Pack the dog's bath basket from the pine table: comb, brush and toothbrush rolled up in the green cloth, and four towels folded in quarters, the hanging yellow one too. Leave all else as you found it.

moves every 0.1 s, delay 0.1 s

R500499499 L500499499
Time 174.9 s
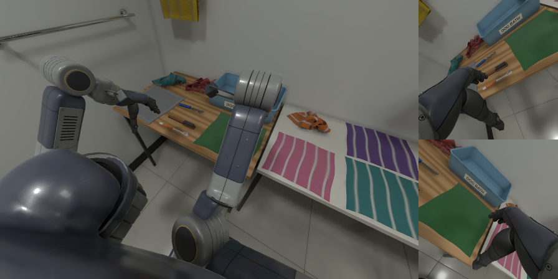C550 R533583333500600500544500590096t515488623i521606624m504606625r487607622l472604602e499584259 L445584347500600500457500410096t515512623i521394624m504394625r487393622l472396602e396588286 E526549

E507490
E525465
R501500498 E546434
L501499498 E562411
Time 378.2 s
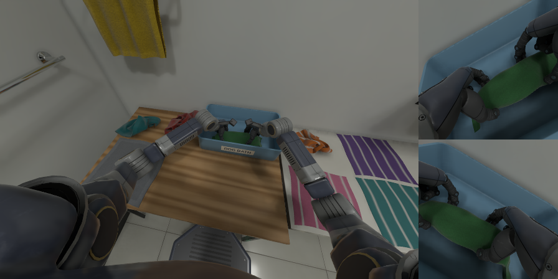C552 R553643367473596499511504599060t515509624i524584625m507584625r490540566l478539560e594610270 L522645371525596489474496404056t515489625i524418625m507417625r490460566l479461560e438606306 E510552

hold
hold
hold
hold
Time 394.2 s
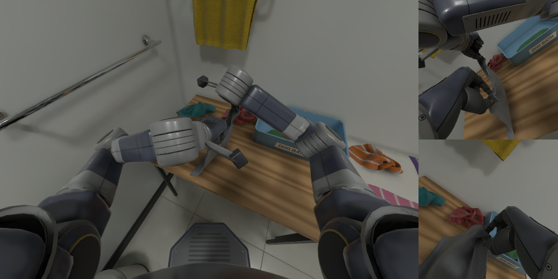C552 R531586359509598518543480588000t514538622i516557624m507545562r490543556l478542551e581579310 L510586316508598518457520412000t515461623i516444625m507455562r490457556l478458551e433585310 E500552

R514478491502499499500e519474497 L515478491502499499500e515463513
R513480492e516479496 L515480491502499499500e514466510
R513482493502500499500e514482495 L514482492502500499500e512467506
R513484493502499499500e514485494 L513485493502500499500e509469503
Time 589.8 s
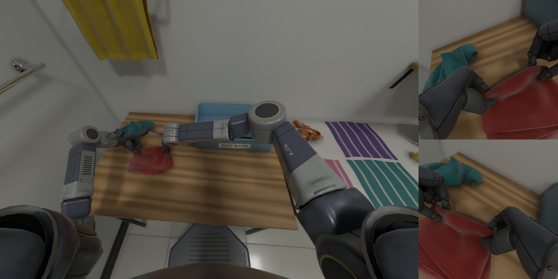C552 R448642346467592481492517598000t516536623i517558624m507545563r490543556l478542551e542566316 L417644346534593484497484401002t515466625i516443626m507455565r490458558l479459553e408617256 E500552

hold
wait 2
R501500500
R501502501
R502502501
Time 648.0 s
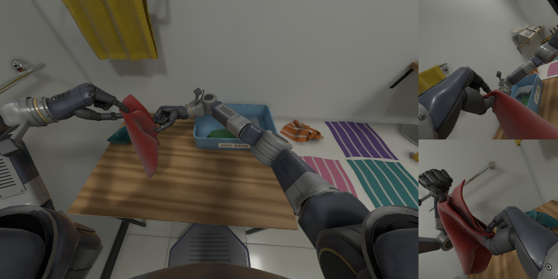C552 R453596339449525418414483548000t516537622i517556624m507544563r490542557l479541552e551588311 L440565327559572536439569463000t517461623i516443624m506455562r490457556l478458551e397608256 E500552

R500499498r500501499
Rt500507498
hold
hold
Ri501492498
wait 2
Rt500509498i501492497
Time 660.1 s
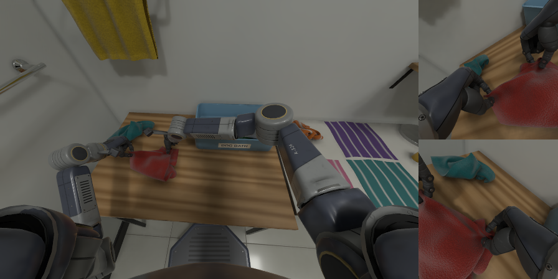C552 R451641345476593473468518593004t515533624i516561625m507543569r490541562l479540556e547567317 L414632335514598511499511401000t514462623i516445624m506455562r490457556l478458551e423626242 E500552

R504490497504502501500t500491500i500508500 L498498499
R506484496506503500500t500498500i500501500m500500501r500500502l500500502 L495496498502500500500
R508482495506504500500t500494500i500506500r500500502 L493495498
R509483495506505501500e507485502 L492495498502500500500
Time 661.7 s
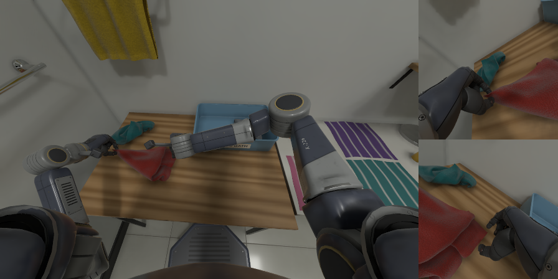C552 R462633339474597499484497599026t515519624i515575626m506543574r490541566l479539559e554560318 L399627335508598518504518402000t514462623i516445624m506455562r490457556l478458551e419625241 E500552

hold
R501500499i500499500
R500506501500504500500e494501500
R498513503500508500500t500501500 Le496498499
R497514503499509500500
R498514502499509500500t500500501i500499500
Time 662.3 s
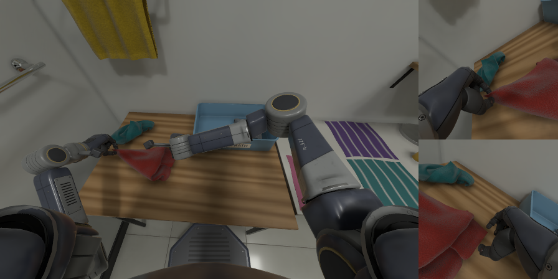C552 R461635340474597500490497599025t515519624i515575626m506543574r490541566l479539559e551561318 L399627335508598518504518402000t514462623i516445624m506455562r490457556l478458551e418624241 E500552

R499514501499509500500t500504500i500494499m500500499
R499512501500508500500t500501500i500499500m500500501
R500511501500505500500
R500510501m500500501
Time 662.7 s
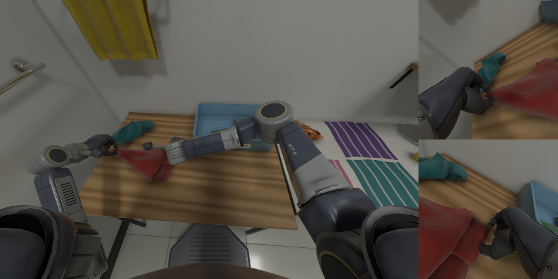C552 R460642341474597502503498600021t515521624i516571625m506543574r490541566l479539559e546566317 L399627335508598518504518402000t514462623i516445624m506455562r490457556l478458551e418624241 E500552

R500509501
R500507500
R501506499
R501504499
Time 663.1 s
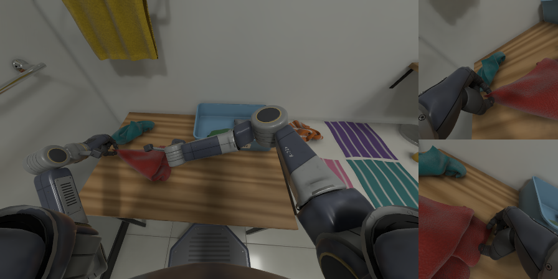C552 R460646342474597503505499600023t515520624i515573626m506543575r490541566l479539559e545569317 L399627335508598518504518402000t514462623i516445624m506455562r490457556l478458551e418624241 E500552

R501502499
R501501499i499500500
hold
Rt499500500
R501501500
hold
R501501499i500499500
Rt500505499i501494499m500500499
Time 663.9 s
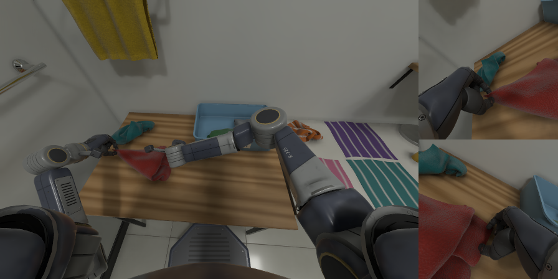C552 R460647342474597503505498600023t515520624i515573626m506543575r490541566l479539559e545570317 L399627335508598518504518402000t514462623i516445624m506455562r490457556l478458551e418624241 E500552

Rt500510498i501489498m500500497r500500497l500500498
Rt501514497i502487497
Ri501490498m500500497r500500497l501500497
R501500499501500500500t500508499i500494499m500500497r500500497
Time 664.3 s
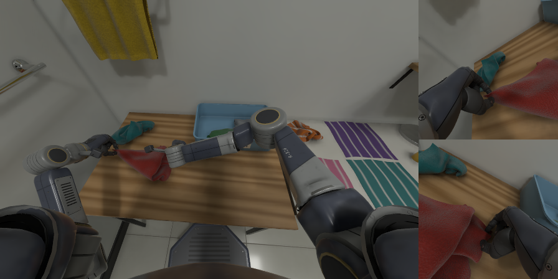C552 R460648342474597503505499600007t516531622i517562623m506543572r490541563l479539558e545570316 L399627335508598518504518402000t514462623i516445624m506455562r490457556l478458551e418624241 E500552

Ri500496500m500500497l501501498
Rt500504500i500496500m500500497r500500497l500500498
Rt500505499i500495499m500500497l500500498
Rt500505499i500495499m500500497r500500497l500500498
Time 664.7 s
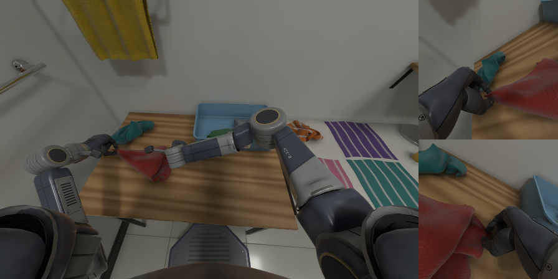C552 R460648342474597503505498600000t516536622i517557623m506543568r490541560l479540555e545571316 L399627335508598518504518402000t514462623i516445624m506455562r490457556l478458551e418624241 E500552

Rt500505499i501495499m500500497l500501498
Rt500506499r500501498l500501498
R500500499i501494498m500501498
Rt500507498i501493498r499501499l500501499
R500500499501500500500r499501499l500501499
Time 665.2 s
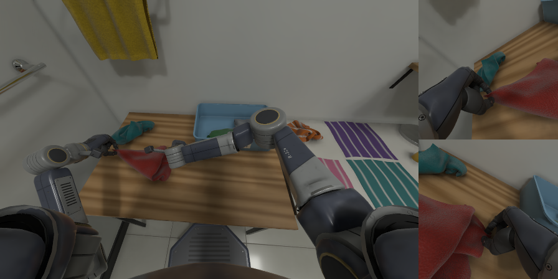C552 R460648342474597503505498600000t516538622i517556624m506544564r490541557l479541552e545571316 L399627335508598518504518402000t514462623i516445624m506455562r490457556l478458551e418624241 E500552

Rm500501499
Rt500507498r500501499
Ri501493498r500501499
Rt500508498
Ri501492497
hold
hold
Rt500508497
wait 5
R501494499501500500500e498494501 L500496499
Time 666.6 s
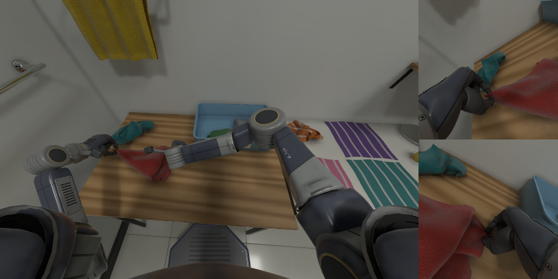C552 R459648342474597504505497600000t516538623i517556624m506545563r490543556l478541551e544571316 L399627335508598518504518402000t514462623i516445624m506455562r490457556l478458551e418624241 E500552

R501488500502499499500 L500493500502499501500
R501484500503498499500 L500491500503498502500
R502481500503498499500 L499489500
R503477501504499499500 L498486501503498502500
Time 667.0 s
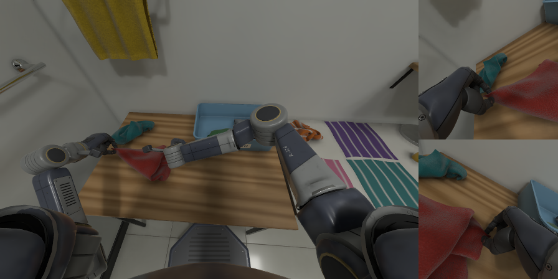C552 R460644342475597506503494600000t516538623i517556624m506545563r490543556l478541551e545567317 L399625335506598520505520402000t514462623i516445624m506455562r490457556l478458551e418624241 E500552

R502474501505499498500e501482502 L497485502504497502500
R503469502505499498500e501479502 L495483502505497502500
R503466502505500498500i501491497e501480501 L493479503505497503500
R504463502505500498500t500508498e503479501 L493477503505496503500e498494501
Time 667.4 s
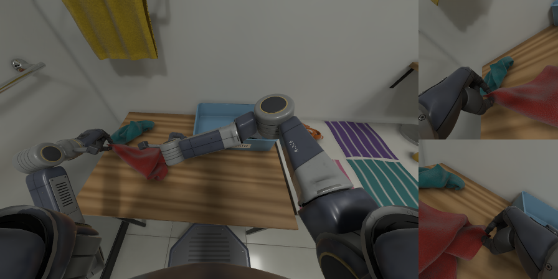C552 R460632343477597512501488599000t516538623i517556624m506545563r490543556l478541551e545560318 L397618336503597526508525404000t514462623i516444624m506455562r490457556l478458551e416623241 E500552

R504462502506499499500e504478500 L492476504504496502500e487493505
R505463503506499499500e505479500 L491477504504497502500e482494505
R504464504505499498500e505480499 L491476504505497502500
R504466503505499498500t500508497e502481498 L492477504505497502500
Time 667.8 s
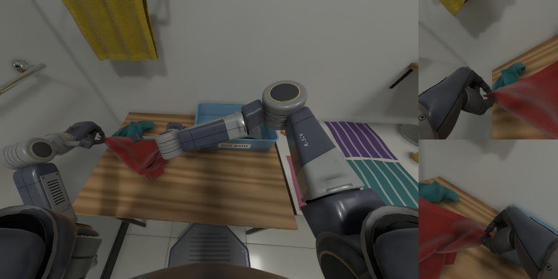C552 R462616345479596520500479598000t516538623i516556624m506545563r490543556l478541551e547551318 L392609339498595532513532406000t514462623i516444624m506455562r490457556l478458551e411620243 E500552

R504470502506500498500e502483498 L493479504505497503500
R503473502505500499500e502485498 L493481503504498503500
R503476502505500499500e502487498 L493482503503499503500
R503478502505500499500e502489498 L494483504503499503500
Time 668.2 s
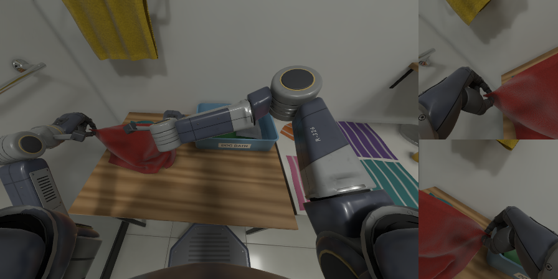C552 R463603346482594527499472596000t516539623i516556624m506545563r490543556l478541551e549543317 L388600341493592538515539409000t514462623i516444624m506455562r490457556l478458551e407617245 E500552

R503478502505500499500e502490498 L494483504504499503500
R503479502505500499500e501487497 L494483504504499503500
R503480501505500499500e501488497 L494483504504499503500
R502481501504500499500 L494484504504500503500
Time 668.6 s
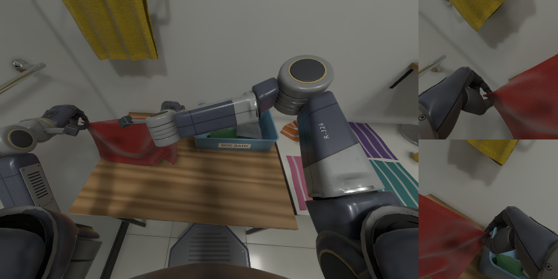C552 R464593348483592534498465594000t516539623i516556624m506545563r490543556l478541551e549538316 L385592343489590542514544411000t514462623i516444624m506455562r490457556l478458551e403614246 E500552

R502482502504500499500 L495485504503500503500
R503483502505500499500 L495485504503499503500
R503484501505500499500 L495485504504499503500
R502486501505500499500 L495486504504499503500
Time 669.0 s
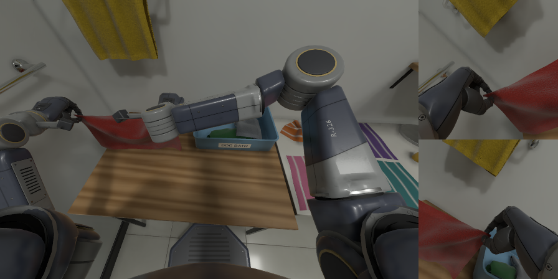C552 R465586349485590540497459591000t516539623i516557624m506545563r490543556l478541551e550534315 L382586346484587547513548414000t514462623i516444624m506455562r490457556l478458551e400612248 E500552

R502488501505500499500 L495487503503499503500
L497492502502500502500
R501498500e499496499 L500497500
R501499499
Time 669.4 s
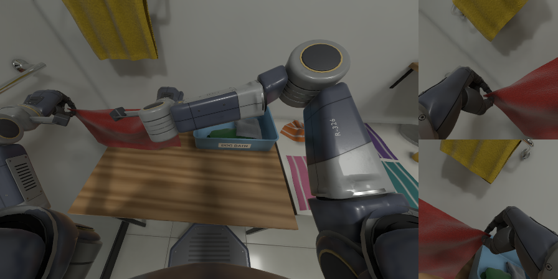C552 R466581350486588546497453588000t516539623i516557625m506545563r490543556l478541551e550532314 L380581348481584550512553416000t514461623i516444624m506455562r490457556l478458551e398610250 E500552

hold
hold
hold
hold
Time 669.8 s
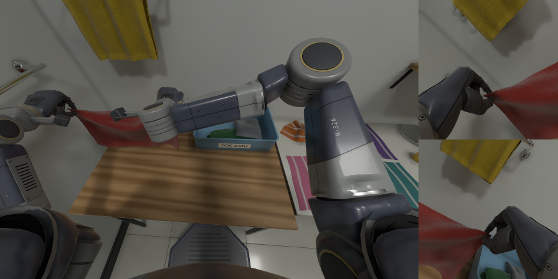C552 R466581350486588546497453588000t516539623i516557625m506545563r490543556l478541551e550531314 L380581348481584550512553416000t514461623i516444624m506455562r490457556l478458551e398610250 E500552

hold
hold
hold
hold
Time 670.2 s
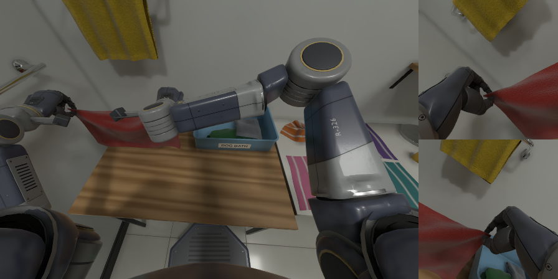C552 R466581350486588546497453588000t516539623i516557625m506545563r490543556l478541551e550531314 L380581348481584550512553416000t514461623i516444624m506455562r490457556l478458551e398610250 E500552

hold
hold
hold
hold
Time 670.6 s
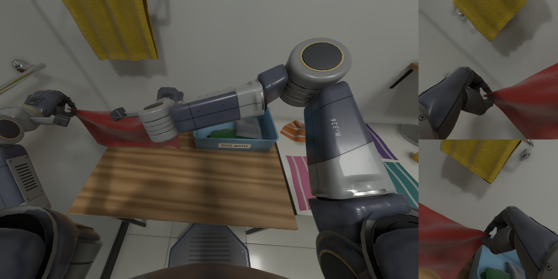C552 R466581350486588546497453588000t516539623i516557625m506545563r490543556l478541551e550531314 L380581348481584550512553416000t514461623i516444624m506455562r490457556l478458551e398610250 E500552

hold
hold
hold
hold
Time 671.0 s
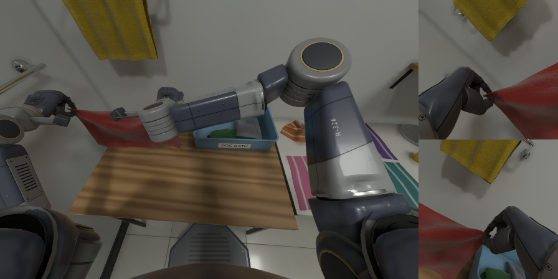C552 R466581350486588546497453588000t516539623i516557625m506545563r490543556l478541551e550531314 L380581348481584550512553416000t514461623i516444624m506455562r490457556l478458551e398610250 E500552

hold
hold
hold
hold
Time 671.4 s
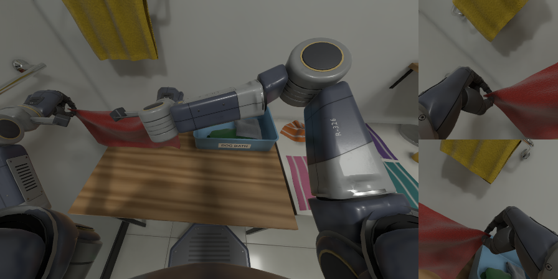C552 R466581350486588546497453588000t516539623i516557625m506545563r490543556l478541551e550531314 L380581348481584550512553416000t514461623i516444624m506455562r490457556l478458551e398610250 E500552

hold
hold
hold
hold
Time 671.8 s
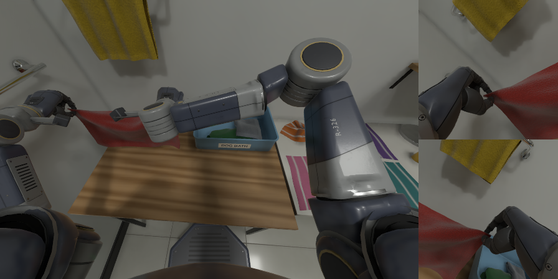C552 R466581350486588546497453588000t516539623i516557625m506545563r490543556l478541551e550531314 L380581348481584550512553416000t514461623i516444624m506455562r490457556l478458551e398610250 E500552

hold
hold
hold
hold
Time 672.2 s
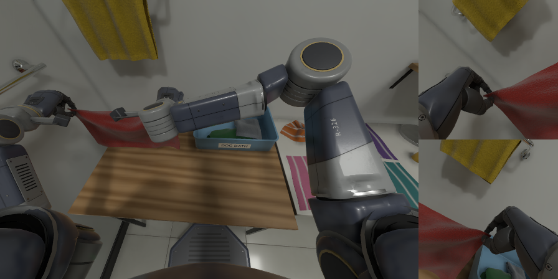C552 R466581350486588546497453588000t516539623i516557625m506545563r490543556l478541551e550531314 L380581348481584550512553416000t514461623i516444624m506455562r490457556l478458551e398610250 E500552

hold
hold
hold
hold
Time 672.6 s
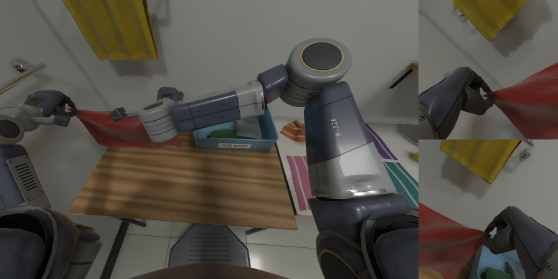C552 R466581350486588546497453588000t516539623i516557625m506545563r490543556l478541551e550531314 L380581348481584550512553416000t514461623i516444624m506455562r490457556l478458551e398610250 E500552

hold
hold
hold
hold
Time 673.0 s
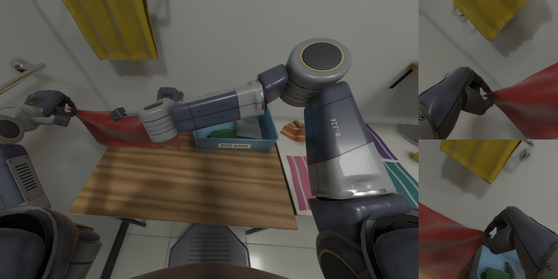C552 R466581350486588546497453588000t516539623i516557625m506545563r490543556l478541551e550531314 L380581348481584550512553416000t514461623i516444624m506455562r490457556l478458551e398610250 E500552

hold
hold
hold
hold
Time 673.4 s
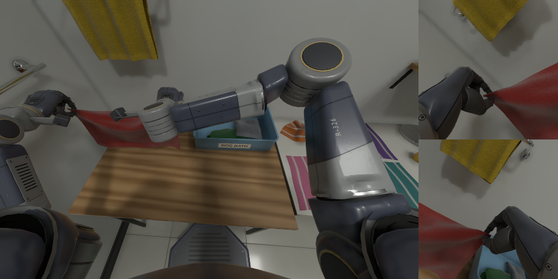C552 R466581350486588546497453588000t516539623i516557625m506545563r490543556l478541551e550531314 L380581348481584550512553416000t514461623i516444624m506455562r490457556l478458551e398610250 E500552

hold
hold
hold
hold
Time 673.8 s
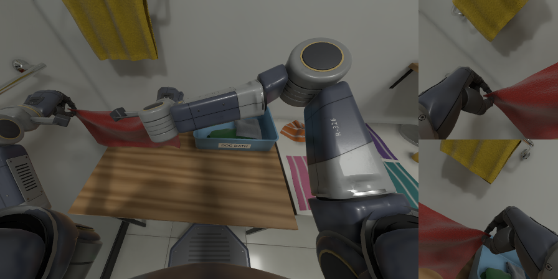C552 R466581350486588546497453588000t516539623i516557625m506545563r490543556l478541551e550531314 L380581348481584550512553416000t514461623i516444624m506455562r490457556l478458551e398610250 E500552

R503506499500499498500 L499506499499500500500
R505512499499499497500 L497513499498501499500
R505513498499500497500 L496514499497501498500
R504512497499500497500 L497513498497501498500
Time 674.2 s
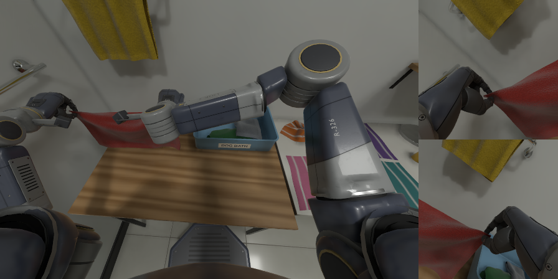C552 R466584350488588545495454589000t516539623i516557625m506545563r490543556l478541551e550532314 L379584348482585549512551415000t514461623i516444624m506455562r490457556l478458551e399611249 E500552

R503510496499500497500 L498511497498501498500
R503508496499500497500 L499509496498502498500
R502506493499500498500 L500506494498501499500
R502505489498500499500e497499499 L501505490498500499500
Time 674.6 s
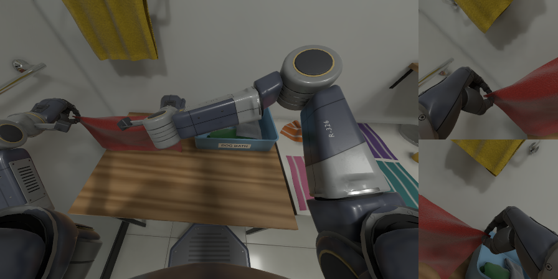C552 R468589349492590544493456589000t516539623i516557625m506545563r490543556l478541551e549534315 L378590347486588546511548413000t514461623i516444624m506455562r490457556l478458551e401612248 E500552

R502504485e497498499 L502504485498500500500
R502503482499500500500e497500500 L501502481498500500500
R501504480498500500500e495501500 L502503480
R501505480498500500500 L502504480499500500500
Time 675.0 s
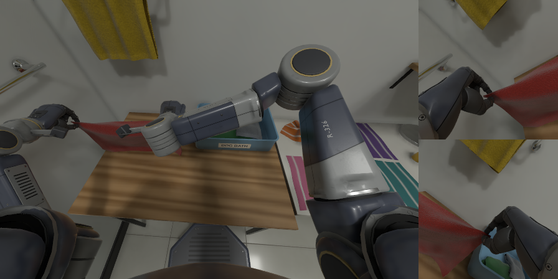C552 R468591343493591542493458590000t516539623i516557624m506545563r490543556l478541551e548534315 L378592341486589543512545411000t514462623i516444624m506455562r490457556l478458551e402614245 E500552

R501506481498499500500 L501505482498500500500e504504489
R502507483497498499500 L501507483497501499500
R502508484497498499500 L501509483497501499500
R502510484497498500500 L501509483497501500500
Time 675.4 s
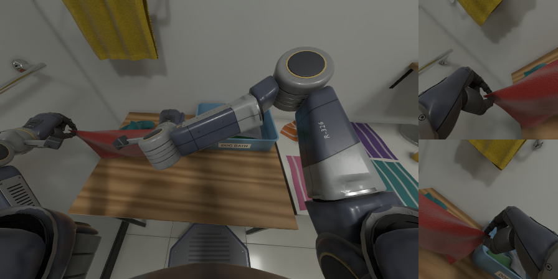C552 R468594336493592538491461592000t516539623i516557624m506545563r490543556l478541551e546535315 L378595333487590541511542410000t514462623i516444624m506455562r490457556l478458551e405616240 E500552

R501511483497498500500e497504501 L501510484497501500500e512508497
R501512483497497500500e496503500 L501512483497501500500e516510502
R501514483497497499500 L502514484497501499500e518511504
R502515484497498499500 L502514484497501499500e518511504
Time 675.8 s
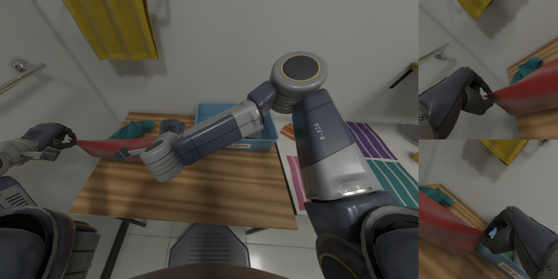C552 R468599328492594534488465593000t517539623i516557624m506545563r490543556l478541551e545537315 L378600326488592537510539408000t514462623i516444624m506455562r490457556l478458551e411620239 E500552

R502515484497498500500 L501515484497501500500e519510504
R501517483497498500500 L501517483497501500500e519510504
R501518483498497499500 L501518483497501500500e518509501
R501519484498497499500 L501519483497501500500e518508501
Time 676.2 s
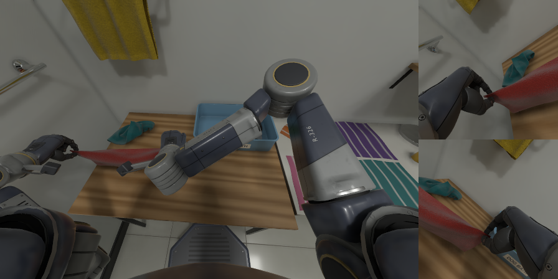C552 R468606321491595529484470594000t517539623i516556624m506545563r490543556l478541551e542541316 L378607319489594534509535407000t514462623i516444624m506455562r490457556l478458551e420625240 E500552

R501520484497498500500 L501520483497501500500e520507502
R502521483497498500500 L501521484497501499500e520506502
R502522483497497500500 L501522484497501499500e520506503
R501522484497498500500 L501521485497501500500e518505503
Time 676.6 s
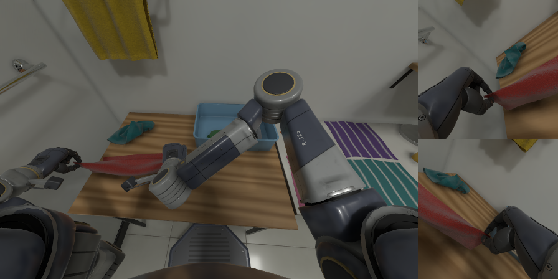C552 R469615314491596525480473594000t517539623i516556624m506545563r490543556l478541551e539546316 L379617312490595530508531405000t514462623i516444624m506455562r490457556l478458551e428628241 E500552

R501513490 L501513490
hold
R501500499500499500500
hold
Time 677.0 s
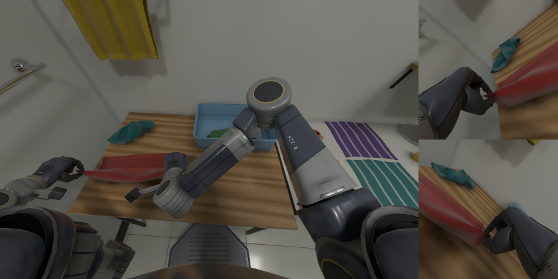C552 R469622310491597523479476595000t517539623i516556624m506545563r490543556l478541551e537550316 L379623308491596528507528404000t514462623i516444624m506455562r490457556l478458551e434630242 E500552

hold
hold
hold
hold
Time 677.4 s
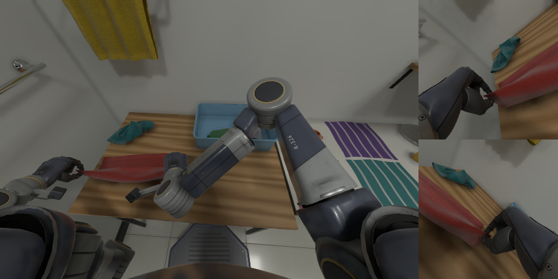C552 R469622310491597523478476594000t517539623i516556624m506545563r490543556l478541551e538550316 L379623308491596527507528404000t514462623i516444624m506455562r490457556l478458551e434630242 E500552

hold
R500499508500502500500 L501499507499500500500
R500499517499504499500 L500499514498501499500
R500500521499505499500 L499500516498501499500
R499501520499505499500 L500500516499501499500
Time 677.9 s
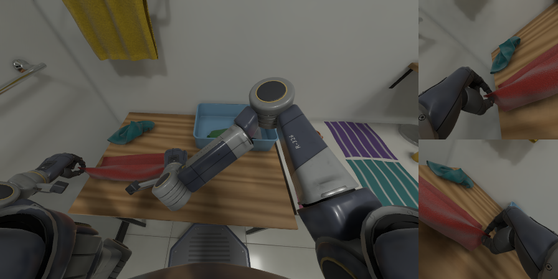C552 R469622315493597522481477596000t517539623i516556624m506545563r490543556l478541551e539550317 L378623312492596525507526404000t514462623i516444624m506455562r490457556l478458551e431629242 E500552

R499501518499504500500e502499500 L500499515499501499500
R500501518499504500500e502498500 L500499514499501499500
R500501518499505499500e500500500 L500500514499501499500
R500502517499505499500 L500501514498501499500
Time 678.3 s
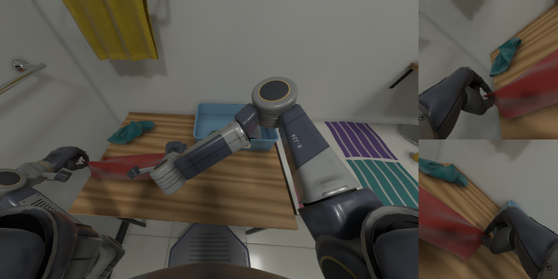C552 R468622324495598521488479597000t517538623i516556624m506545563r490543556l478541551e540550317 L378623319494597524506524403000t514462623i516444624m506455562r490457556l478458551e426628244 E500552

R500503516 L500502514
R500505517499500500500 L500503514499500500500
R501506518499500500500 L500504515499500500500
R500507518499500500500e505501501 L500507515498500500500
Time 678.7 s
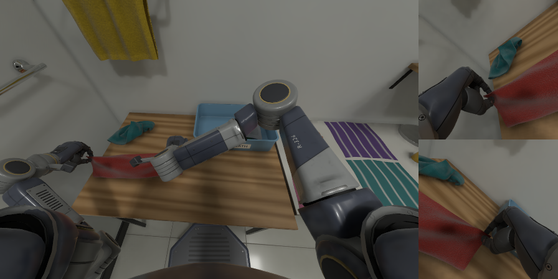C552 R468625332497598519491481598000t517538623i516556624m506545563r490543556l478541551e542552317 L378625325495598521505521402000t514462623i516444624m506455562r490457556l478458551e423626246 E500552

R500509516498500500500 L500509514
R500510514 L500510512499500500500
R501510510499500501500 L500510509499499500500
R501510506499500500500 L501510505498499500500
